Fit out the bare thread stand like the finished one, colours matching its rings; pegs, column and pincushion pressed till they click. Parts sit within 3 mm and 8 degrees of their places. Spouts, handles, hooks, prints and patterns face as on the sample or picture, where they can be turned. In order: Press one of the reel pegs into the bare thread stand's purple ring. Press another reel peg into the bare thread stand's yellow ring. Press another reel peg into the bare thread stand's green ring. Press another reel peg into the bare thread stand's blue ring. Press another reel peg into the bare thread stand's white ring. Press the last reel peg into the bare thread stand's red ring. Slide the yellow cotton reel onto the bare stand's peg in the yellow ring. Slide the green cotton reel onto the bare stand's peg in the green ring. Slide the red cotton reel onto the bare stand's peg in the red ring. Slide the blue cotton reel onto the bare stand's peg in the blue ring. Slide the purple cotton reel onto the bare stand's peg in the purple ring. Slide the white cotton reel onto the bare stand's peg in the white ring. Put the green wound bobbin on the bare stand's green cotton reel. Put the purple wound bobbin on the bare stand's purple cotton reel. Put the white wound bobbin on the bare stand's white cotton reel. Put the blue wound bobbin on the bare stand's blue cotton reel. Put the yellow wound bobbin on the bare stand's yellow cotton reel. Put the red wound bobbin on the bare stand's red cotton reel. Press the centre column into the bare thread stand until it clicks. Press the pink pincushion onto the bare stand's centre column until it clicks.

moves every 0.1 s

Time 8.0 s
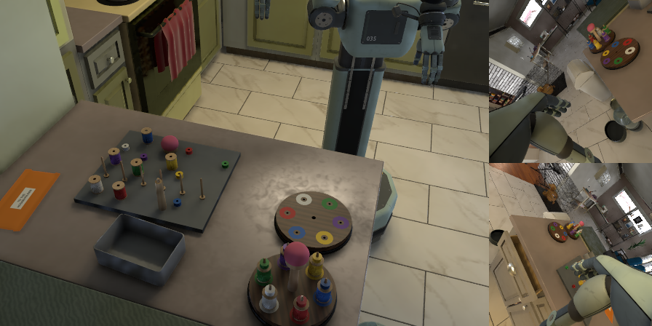C541 R516642592501600500499500400081t513490603i518589604m503590605r489590602e571596639 L618656526500600501502499600081t513510603i518411604m503411605r489410602e656608613

R501499501 L501499501
B502498501
B509493502
B518486504
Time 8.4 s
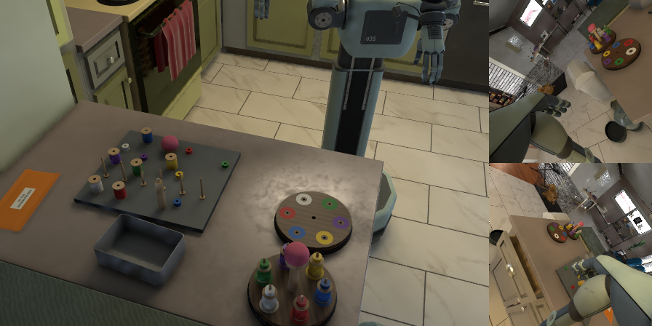C541 R515641591501600500499500400081t513490603i518589604m503590605r489590602e569596637 L618655524500600500501500600081t513510603i518411604m503411605r489410602e655608611

B526479506
B534472509
B541467510
B545464511
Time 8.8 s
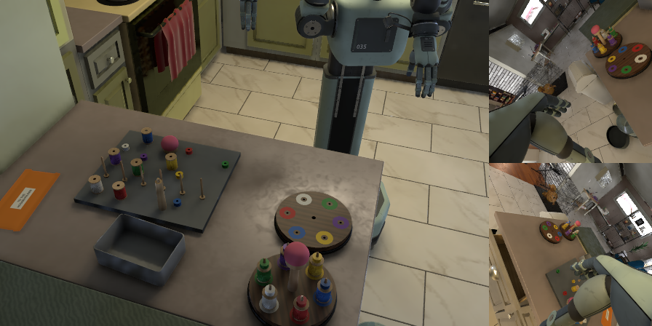C541 R504642571501600500502500400081t513490603i518589604m503590605r489590602e558596621 L608656507500600501499499600081t513510603i518411604m503411605r489410602e645608598

B548461512
L502499502 B550460513
B550460512
R502499502 B548462512
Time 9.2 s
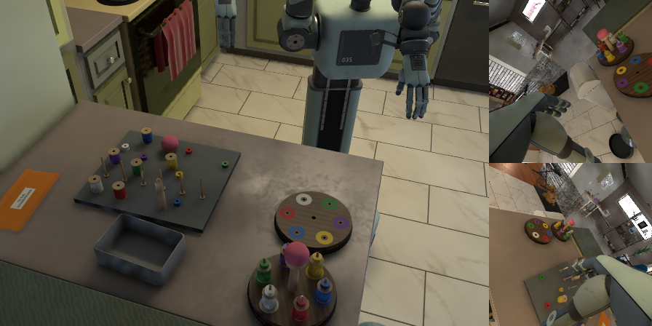C541 R491642547501600501505501400081t513490603i518589604m503590605r489590602e542596597 L597656488500600501495499600081t513510603i518411604m503411605r489410602e630608577

B546464511
B541467510
B535472509
B528477507
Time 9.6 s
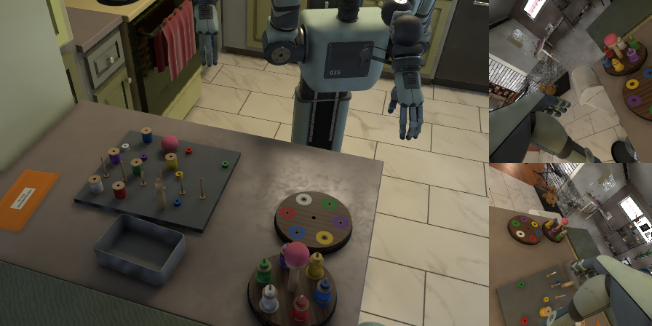C541 R479642522501600501509501400081t513490603i518589604m503590605r489590602e530595576 L587656466500600501492499600081t513510603i518411604m503411605r489410602e618608559

B520483505
B511491503
hold
hold
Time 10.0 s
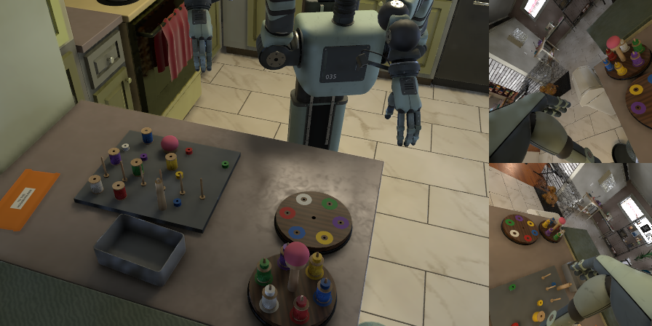C541 R477642517501600501510501400081t513490603i518589604m503590605r489590602e527595570 L585656462500600501491499600081t513510603i518411604m503411605r489410602e615607554

hold
hold
hold
hold
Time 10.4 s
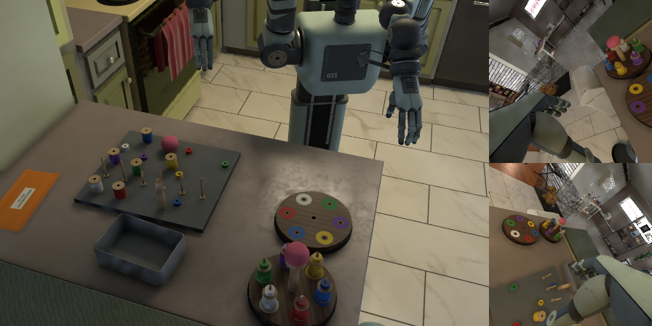C541 R477642518501600501510501400081t513490603i518589604m503590605r489590602e526596570 L585656463500600501491499600081t513510603i518411604m503411605r489410602e614608553

hold
hold
hold
hold
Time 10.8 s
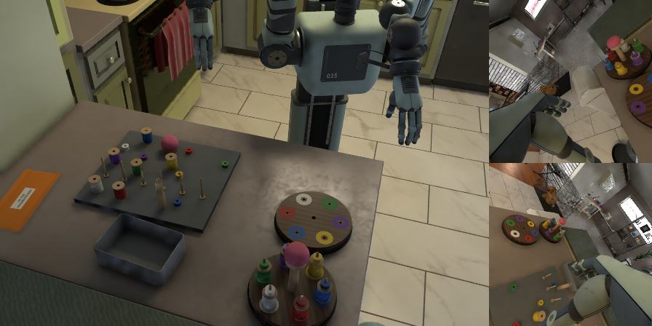C541 R477641518501600500510500400081t513490603i518589604m503590605r489590602e526595570 L586656463500600501491499600081t513510603i518411604m503411605r489410602e614608553

hold
Ri499500500m500489500r500496501
Ri497500500m500467492r500476499
Ri496500500m501452473r501449481
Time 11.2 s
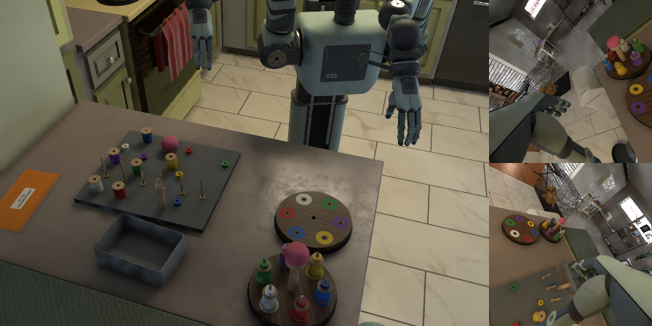C541 R477642518501600501510501400076t513490603i516589604m503567602r489575603e526596570 L585656463500600501491499600081t513510603i518411604m503411605r489410602e614608553

Ri496500500m502460461r502450459
Rm502479466r503471459
Rr502492471
Rm500499493
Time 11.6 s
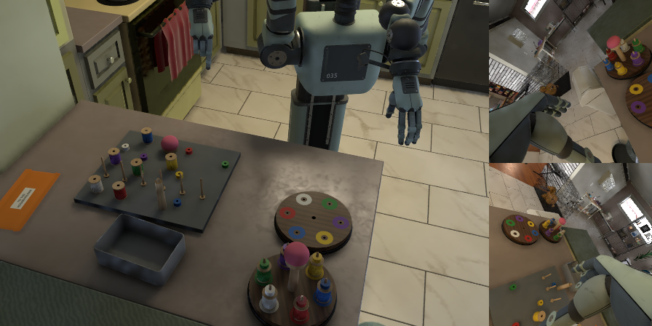C541 R477642518501600501510500400060t513490603i513588604m505537564r492534559e526596570 L586656463500600501491499600081t513510603i518411604m503411605r489410602e614608553

Rr500500495
R501501499t500502501i500497501r500500498 L504500503
R500506492500501500500t500506501i500494501e500501496 L510499509500498500500
R499515484499503500500t500509501i500491501e501502491 L516499515500497500500
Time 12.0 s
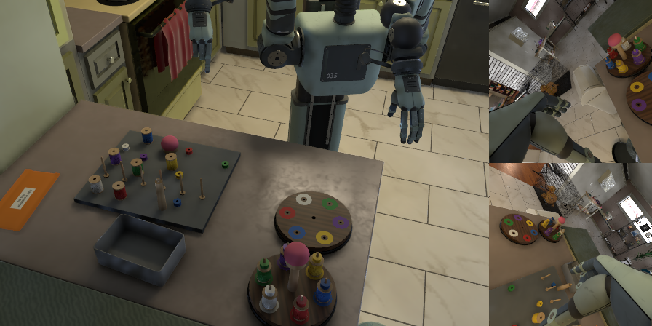C541 R477643516501600501509501400057t513491604i513584605m505537563r492534556e526596569 L587656464500600501490499599081t513510603i518411604m503411605r489410602e615607555

R499526476499505500500t500511501i500490500 L521499518500496500500
R498533471499506500500t500509501i500494499 L524499520500495500500
R498537468499507499500t500506499 L526500521500495500500
R497538468498508499500t500505499i500496499e502514463 L527500523500495500500
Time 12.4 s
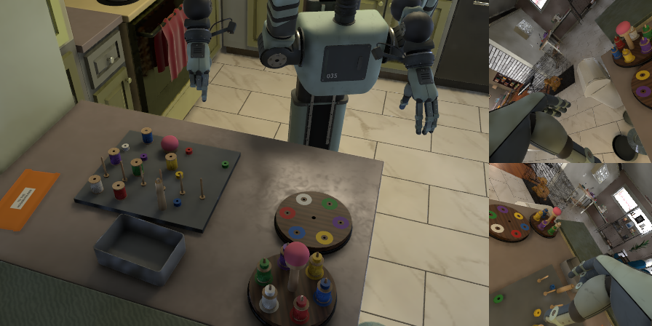C541 R476659501503600499499499400039t513503605i513574606m505537563r492534556e527599558 L599656473500600501482499598081t513510603i518411604m503411605r489410602e623601562

R497539469498509500500t500507499i500493499e502517462 L529499525500494500500
R497538470498509500500t500509500i500490500e501517467 L530499526500494500500
R498538470498509499500t500510500i500489500 L530499526500494500500e524494517
R498540469498508499500t500510500i500489500e496517473 L530500526500494500500e529497513
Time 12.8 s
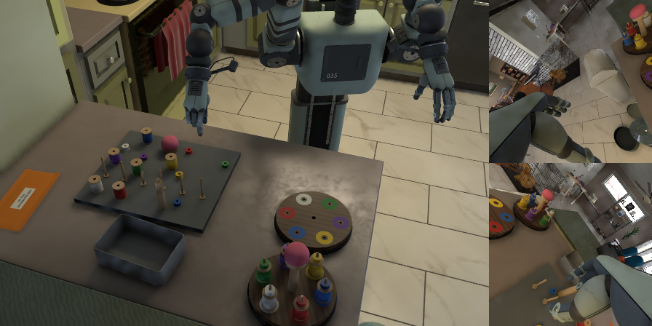C541 R474677487504600497485497401024t513513605i513562605m505537562r492534556e527606543 L611656484500600500473500596081t513510603i518411604m503411605r489410602e633597571

R498540469498508500500t500509500 L529500524501494500500e531500510
R498538471498507500500t500509500i500495500 L527500523501494500500e530503507
R499535475498506499500t500502499i500497499 L525500522500495500500e530505506
R499528481499505499500t501514496i502483495m500500498r500500498 L522499520500496500500e527506504
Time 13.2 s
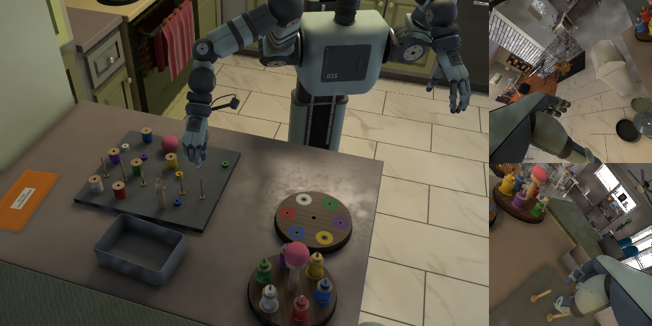C541 R473692476504600495475496403012t513521605i513556605m505537562r492534556e525615532 L622656493500600500466500594081t513510603i518411604m503411605r489410602e647598576

R499520489499503500500t500501500i500498500m501500500r500500499 L519499517500496500500e522505502
R500513494t500505499i500497499 L515499514500497500500e516505500
R500505498t501517494i502487494m500500499r500500499
Rt499498501i499504501m499500500r500500501 L502500502
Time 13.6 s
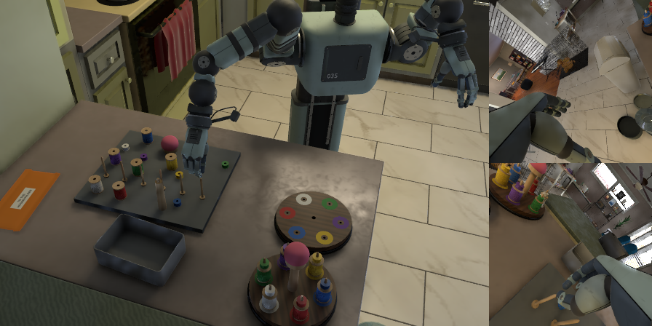C541 R473699472504600494473495404000t514533601i515543601m506537561r492534554e524619528 L628656498500600500462500593081t513510603i518411604m503411605r489410602e655600577

Rt500503499i500499500r500500501
Rt499491503i498511504m500500501
hold
hold
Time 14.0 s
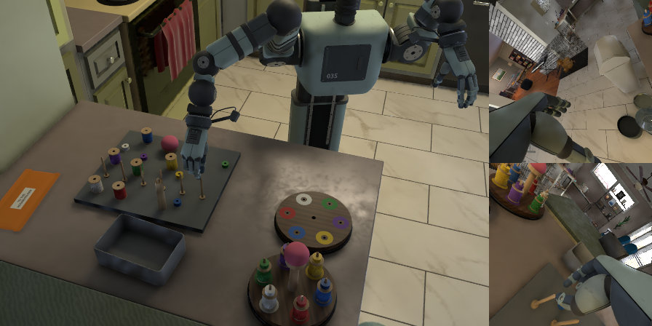C541 R473699472504600494473495404006t513526604i513553605m505537562r492534555e524619528 L627656498500600501462499593081t513510603i518411604m503411605r489410602e655600577

R501498502 L501499503
R501498503
hold
hold
hold
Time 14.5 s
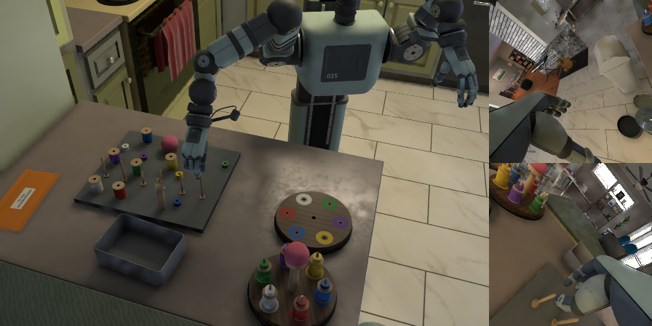C541 R473698472504600494473495404008t512525605i513554606m505537562r492534555e525619528 L628656498500600501462499593081t513510603i518411604m503411605r489410602e655600577

R501511501500501500500
R501523502
R500530502
R500531502
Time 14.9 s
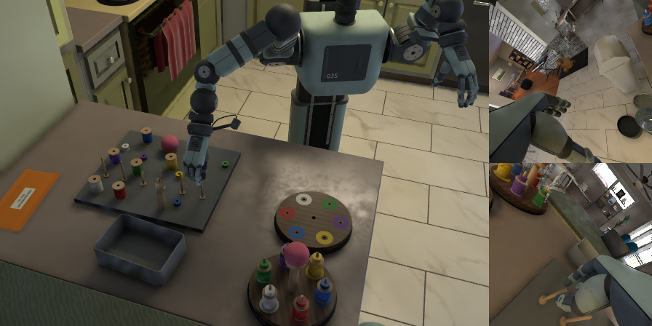C541 R473707472504600494472495404008t512525605i513554606m505537562r492534555e523622525 L628656498500600501462499593081t513510603i518411604m503411605r489410602e655600577

R501529502
R500522501t500501500i500499500
R500513501t500503499i500497499m500500499r500500499
R501506501t500502500i500498500m500500501r500500501
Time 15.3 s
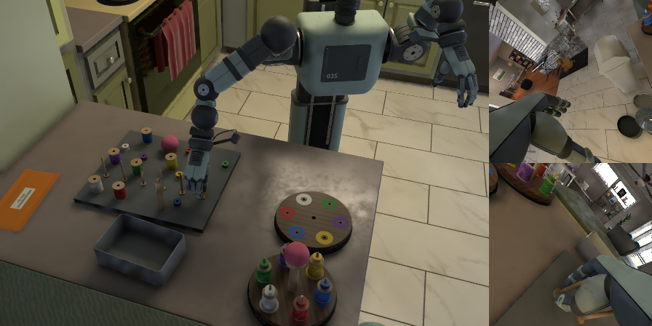C541 R473717472504600494472495404007t512525604i513553605m505537562r492534555e521628521 L627656498500600501462499593081t513510603i518411604m503411605r489410602e655600577

R501502501m500500501r500500501
hold
hold
Rt500503500i500496500r500500499
Rt500505500i501494500m500500499
